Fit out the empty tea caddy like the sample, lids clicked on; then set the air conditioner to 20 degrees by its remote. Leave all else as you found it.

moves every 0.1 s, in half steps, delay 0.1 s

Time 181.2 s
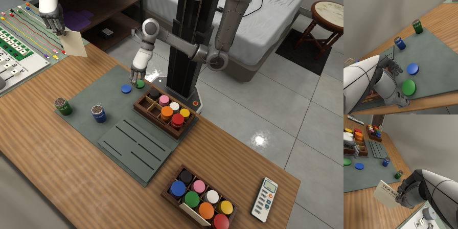C559 R396637436500600500507500400000t518546633i525560634m507558632r489543571e381539534 L478675411500600500536500593073t511494634i525405636m507404635r489456571e572649429

L502516499t501496500i500502499m500504500
L502532499t501495500m500505500
L503538498t501495500i500504500m500505500
L503536501t501495500i500505500m500505500
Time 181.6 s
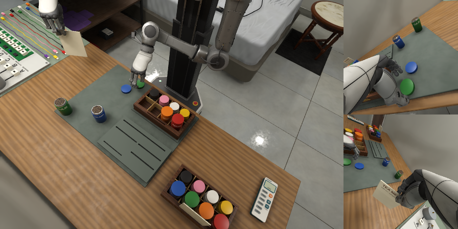C559 R395637436500600500507500400000t518546633i525560634m507558632r489543571e381539534 L478680411500600500536500593066t512490634i525407635m507409635r489456571e574649430

L503532501t501496500i500506500m500505500
L503524501t501496500i500505500m500505500e504498495
L503512501t501496500i500505500m500505500
Lt501496500i500505500m500505500
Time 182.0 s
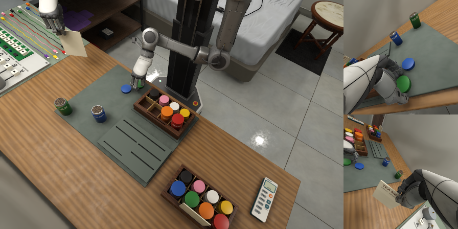C559 R396637436500600499507499400000t518546633i525560634m507558632r489543571e381539534 L478685411500600500536500593055t513485634i525414635m506415635r489456571e575649429

Lt501496500i500505500m500505500
Lt501496500i500505500m500505500
Lt501496500i500504500m500505500
Lt500501500i500504500m500499500
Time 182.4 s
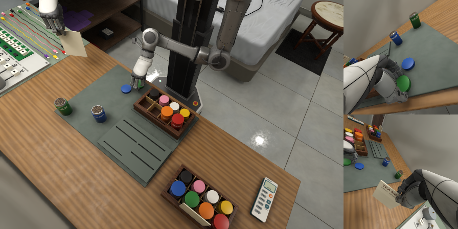C559 R396637436500600500507500400000t518546633i525560634m507558632r489543571e381539534 L478685411500600500536500593047t513482634i525420635m506419635r489456571e575649429

Lt500495500i500501500m500502500
Lt501486498i500504499m500506498r500500497
Lt502478496i499508498m500510497
L503496501t501479496i499510498m500511497r500500497
L502478499t502478495i499511498m500512497r500500497
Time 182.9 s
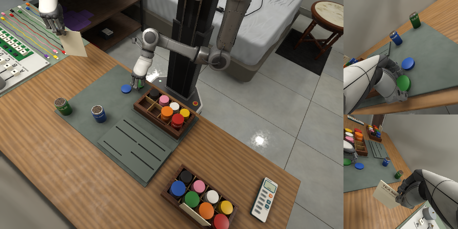C559 R396637436500600500507500400000t518546633i525560634m507558632r489543571e381539534 L478685411500600500536500593044t514480634i526420635m507419635r489456568e575649429

L498460497t501479495r500500497
L479460488t501478495r500500497
L459470475500502500500t501479496r500499497
L432474462t501479496r500499497e426490466
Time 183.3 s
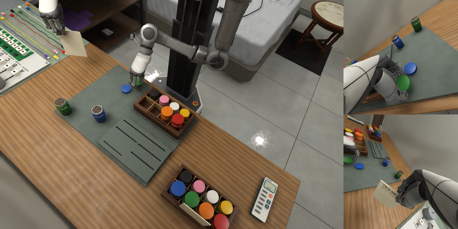C559 R396637436500600499507499400000t518546633i525560634m507558632r489543571e381539534 L474678409500600500537500593044t514480634i526420635m507420635r489456565e569649428

L417474450500502500500t501479496r500499497e412484456
L408472444500504500500t502478495r500499497e406476458
L405472444t502478495e407470460
L407472445500504500500t502478495r500499499e408466461
